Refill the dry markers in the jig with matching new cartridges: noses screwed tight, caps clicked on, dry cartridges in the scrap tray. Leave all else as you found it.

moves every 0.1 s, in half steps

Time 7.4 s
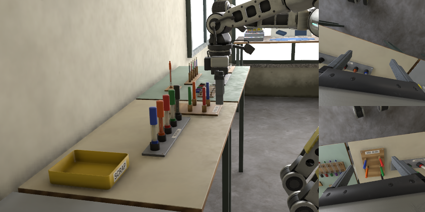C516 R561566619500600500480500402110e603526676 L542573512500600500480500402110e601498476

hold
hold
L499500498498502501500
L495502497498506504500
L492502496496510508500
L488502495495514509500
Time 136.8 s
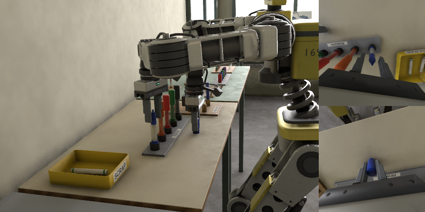C516 R527613558500600500470500405023e535533626 L491590521500600500439500420040e503531450

hold
R500500500
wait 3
R500500500500500500525 L500500500500500500460
hold
hold
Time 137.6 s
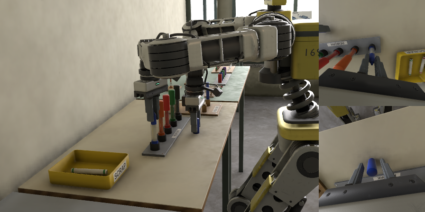C516 R528613558500600500470500405048e535533626 L491590521500600500440500420017e503531450

hold
R500498500500500500492 L500500500500498500500
R500474500 L500498500500464500500
R500440503 L500498500500420500500
R503412513 L500498500500396500500
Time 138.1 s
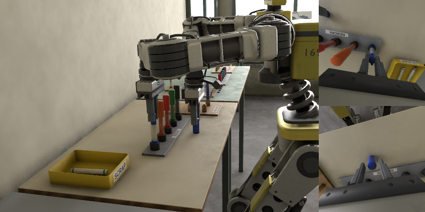C516 R528604558500600499470499405040e535530627 L491590521500600500475500403017e503531450

R508398525 L501498502500392500500
R512406542 L501498502500392500500
R517424561 L501498502500392500500e500496497
R522450583 L501498502500392500500
R528472599 L501498502500392500500
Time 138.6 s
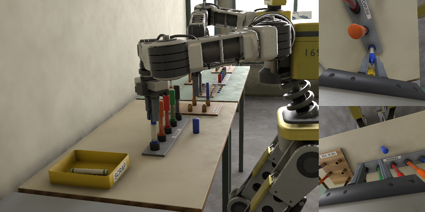C516 R532584575500600499470499404040e548517642 L491590521500600500569500428017e503531450

R531482609e607496585 L500498503500392500500
R532484614e621498576 L500498503500392500500
R531484615 L500498503500392500500
R532484617 L500498503500392500500
R532484617 L500498503500392500500
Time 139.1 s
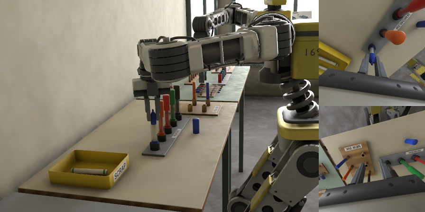C516 R541579606500600499470499405040e582519662 L491590520500600500598500521017e503533450

R532486617 L498498504500392500500
R531494615 L498498504500392500500e498498504
R528504609 L497498503500392500500
R522528586 L497498503500392500500
R515556558 L497498503500392500500
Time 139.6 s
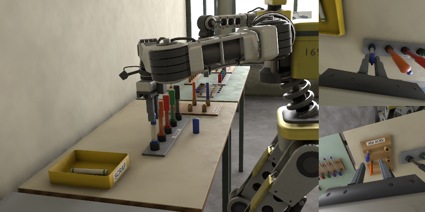C516 R548581632500600499470499405040e613527663 L491589521501600500533500594017e503533450

R506562532 L497498503500392500500
R502550512 L497498503500392500500e500498497
R498528501 L497498503500392500500
R500510500 L497498500500394500500
R500502500 L497500500500424500500
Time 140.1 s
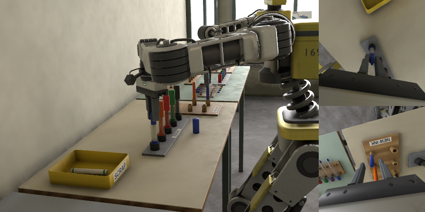C516 R549590635500600499470500405040e615528663 L491589521501600500440500580017e503534450

R500500500 L497500500500460500510
L497500500500490500500
L498500501500510500500
L500500500500546500500
L500500500500584500500
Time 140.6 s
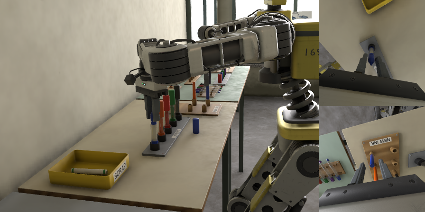C516 R549590635500600500470500405040e615528663 L491589521500600500452500588027e503534450

L500500500500602500500
L500500500500606500500e498492501
L500500500501606502500
L500500500501606502500
L500500500500606500500
